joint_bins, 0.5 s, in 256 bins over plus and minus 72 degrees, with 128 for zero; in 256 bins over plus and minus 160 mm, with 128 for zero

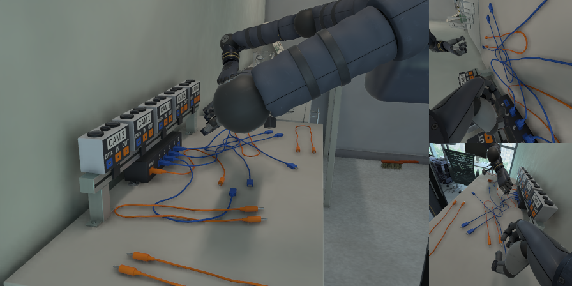R joints 75 53 -93 36 132 -100 -89, 489 -463 97, -41 9 -91, 22 98 0, 13, tips 17 27 106, 17 67 107, 6 44 73, -10 40 65, -21 39 59. L joints 61 15 -90 102 17 -58 -8, 523 -90 71, 74 13 -66, -3 99 17, 11, tips 18 -28 107, 18 -66 108, 6 -44 74, -10 -40 66, -21 -39 60. Torso joints 725. Base. Camera 237 956 397, 23 -92 -31, -97 -24 1

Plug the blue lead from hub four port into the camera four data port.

118 157 133 167 142 182 170 29 128 129 128 128 126 128 128 128 127 128 128 128 128 128 128 135 117 128 130 149 140 114 30 128 128 128 128 128 128 128 128 128 128 128 128 128 128 128 128 128 128 128
